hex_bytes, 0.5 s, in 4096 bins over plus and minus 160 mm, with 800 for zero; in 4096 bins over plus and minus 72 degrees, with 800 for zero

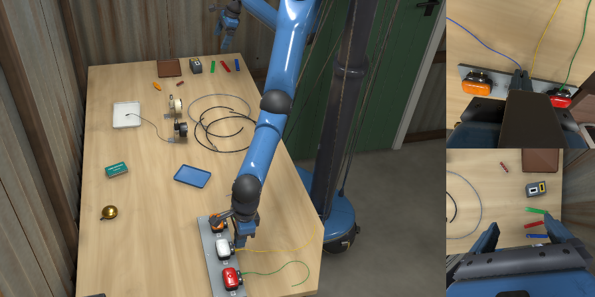R 0 887 1760, -33 94 7, -30 -17 94, 94. L 61 1045 789, -5 100 -1, 24 0 -97, 4. Base. Camera 1081, 1 65 76, 100 -1 0

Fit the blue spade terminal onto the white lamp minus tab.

8008008008008008000007FA8067E57FE7FC800CB3800800800
